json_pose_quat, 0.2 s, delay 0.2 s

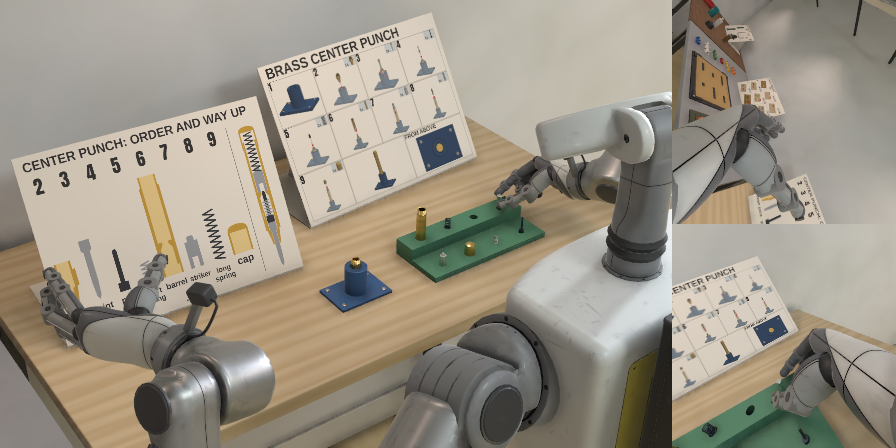R 604 -358 54, 52 62 -59, 76 -65 0, 14, tips 15 29 134, 16 72 136, 7 47 80, -11 43 71. L 398 492 362, 91 -40 7, -41 -90 12, 104, tips 9 10 133, 25 -112 135, 6 -113 135, -11 -113 131. Base. Camera -580 886 1072, 68 -50 -54, -60 -80 -1
{"right": {"position": [0.604, -0.358, 0.054], "rotation": [0.191, -0.809, -0.375, -0.410], "gripper": 0.014, "thumb": [0.015, 0.029, 0.134], "index": [0.016, 0.072, 0.136], "middle": [0.007, 0.047, 0.080], "ring": [-0.011, 0.043, 0.071]}, "left": {"position": [0.398, 0.492, 0.362], "rotation": [0.195, 0.673, -0.098, 0.706], "gripper": 0.104, "thumb": [0.009, 0.010, 0.133], "index": [0.025, -0.112, 0.135], "middle": [0.006, -0.113, 0.135], "ring": [-0.011, -0.113, 0.131]}, "base": [0.000, 0.000, 0.000]}

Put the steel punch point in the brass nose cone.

{"right": {"gripper": 0.004, "thumb": [0.016, 0.036, 0.134], "index": [0.018, 0.063, 0.136], "ring": [-0.011, 0.044, 0.071]}, "left": {"rotation": [0.195, 0.673, -0.098, 0.707]}}
